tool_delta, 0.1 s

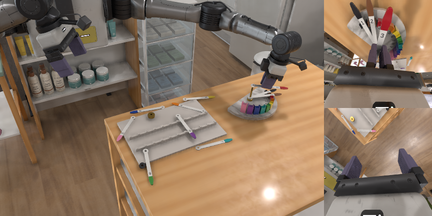R -242 432 725, 34 94 -2, -14 3 -99, 94. L 389 670 954, -18 98 3, -13 0 -99, 11. Base. Camera 768, 0 64 77, 100 0 0

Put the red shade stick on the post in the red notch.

L501501504500500500489 B500500500
